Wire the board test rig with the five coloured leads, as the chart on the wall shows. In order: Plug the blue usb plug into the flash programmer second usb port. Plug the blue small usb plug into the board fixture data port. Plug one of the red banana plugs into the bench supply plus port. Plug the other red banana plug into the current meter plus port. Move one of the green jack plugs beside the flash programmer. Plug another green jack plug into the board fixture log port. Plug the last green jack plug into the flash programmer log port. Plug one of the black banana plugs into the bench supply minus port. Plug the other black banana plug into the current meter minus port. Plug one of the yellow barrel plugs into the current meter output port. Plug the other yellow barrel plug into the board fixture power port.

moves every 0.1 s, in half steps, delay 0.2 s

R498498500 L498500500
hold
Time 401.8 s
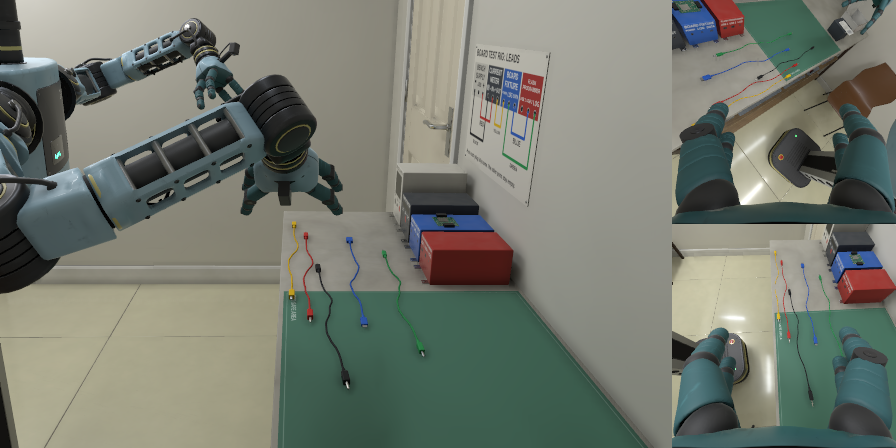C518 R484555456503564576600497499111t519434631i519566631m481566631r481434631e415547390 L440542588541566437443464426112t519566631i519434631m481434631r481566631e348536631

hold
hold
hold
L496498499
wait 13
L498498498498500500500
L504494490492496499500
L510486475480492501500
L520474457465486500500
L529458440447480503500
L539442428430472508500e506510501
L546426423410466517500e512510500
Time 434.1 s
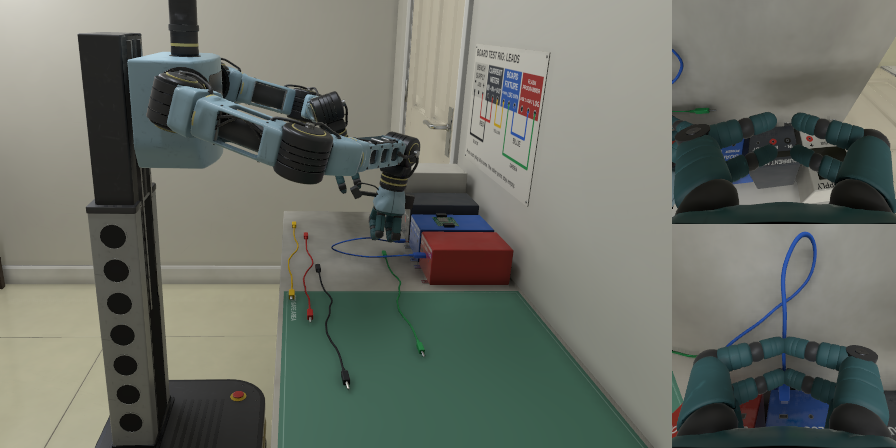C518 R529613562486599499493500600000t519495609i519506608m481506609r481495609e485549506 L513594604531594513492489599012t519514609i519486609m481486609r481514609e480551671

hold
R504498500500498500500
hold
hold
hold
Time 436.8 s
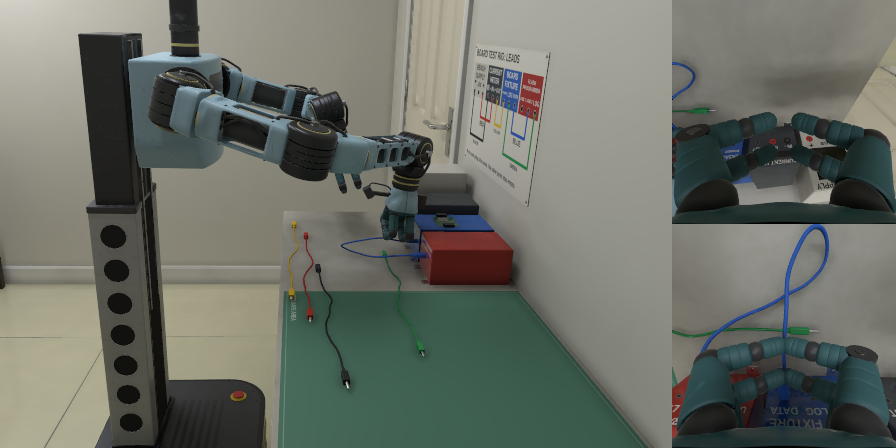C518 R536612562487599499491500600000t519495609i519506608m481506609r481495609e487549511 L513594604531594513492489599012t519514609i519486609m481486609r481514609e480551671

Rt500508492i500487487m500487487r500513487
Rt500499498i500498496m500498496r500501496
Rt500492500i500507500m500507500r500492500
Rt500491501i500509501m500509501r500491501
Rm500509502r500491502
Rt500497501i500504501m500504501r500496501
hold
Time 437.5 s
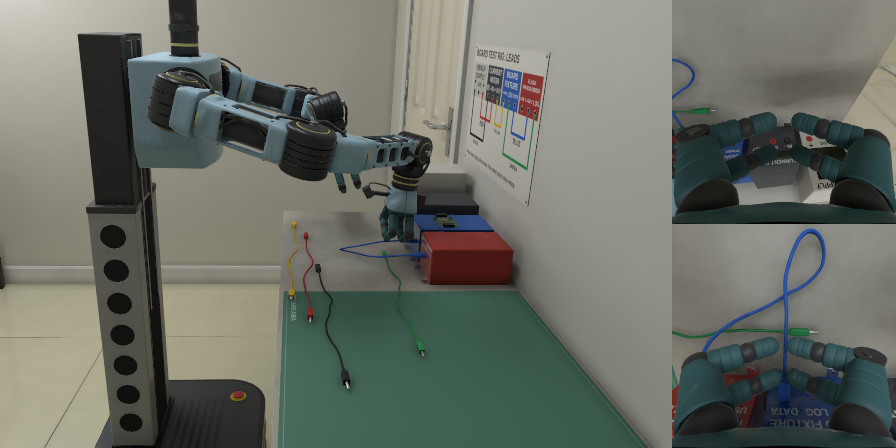C518 R535612562486599499491500600008t519487609i519512608m481512609r481488609e487549511 L513594604531594513492489599012t519514609i519486609m481486609r481514609e480551671

R498496500t500501500
R494480500
R488462496e500482488 L496498500
R478440488502508496500e491470462 L492498496494492500500
R468430474502518490500t500498500i500502500m500501500r500499500 L488498492488484500500t500502500i500499500m500499500r500501500
R459438461504528484500 L482498488482474500500
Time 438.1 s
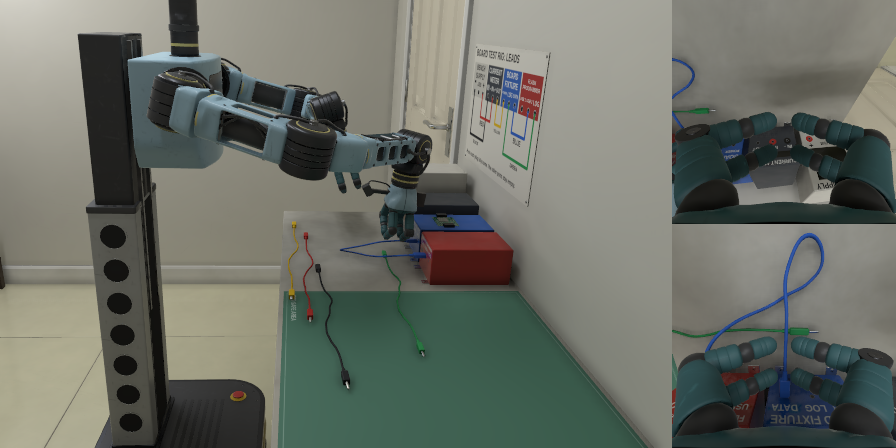C518 R535610562487599499491500600011t519486609i519514609m481514609r481486609e487548510 L513594604531594513492489599012t519514609i519486609m481486609r481514609e480551671

R457456451504536482500i500501500 L476498486476470502500t500501500
R457472447506540480500 L474500484474466502500
R457480445506542478500 L474500484472464502500
R457484445506544478500 L474500486470462502500
R457484443504544478500 L472498484470462502500
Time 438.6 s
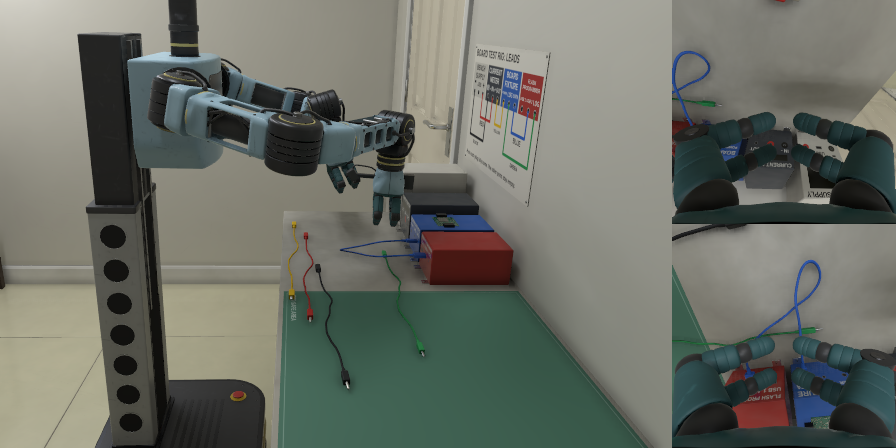C518 R529600555497600502508498600015t519484609i519516609m481515609r481485609e481543495 L510594601528596507476500597014t519516609i519485610m481485609r481515609e479554672

R457486443504544480500 L472500484470462502500
R457488443504544480500 L472500484472462502500
R455490441504544482500 L470502484474460504500
R453492441504546482500 L470504482476460504500
R453494439504546486500 L468506480478458506500
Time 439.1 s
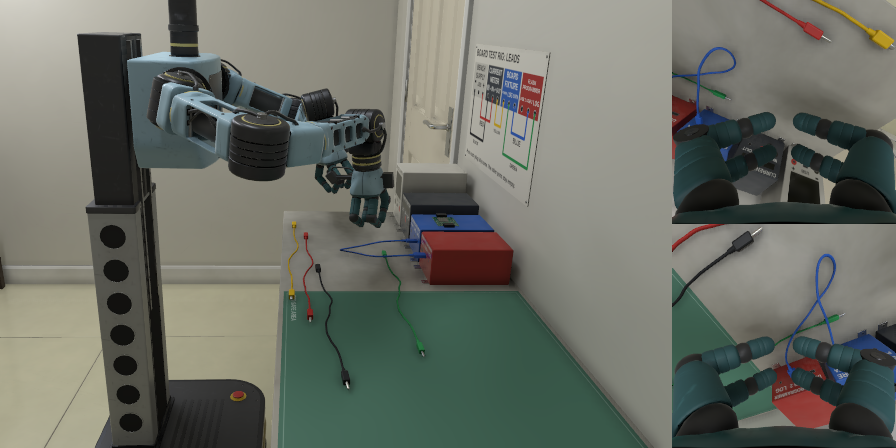C518 R521597544514599504537491593015t519484609i519516609m481515609r481485609e468542480 L505594598526596495452518586014t519515609i519485610m481485609r481515609e476560674

R451496437504548488500 L468508480478458506500
R449500433504548492500 L468508480480456508500
R449504431504548496500 L466512479484456510500
R447508431504548500500 L466514479486454512500e494522478
R447510429504548504500 L466516479490454514500e500512478
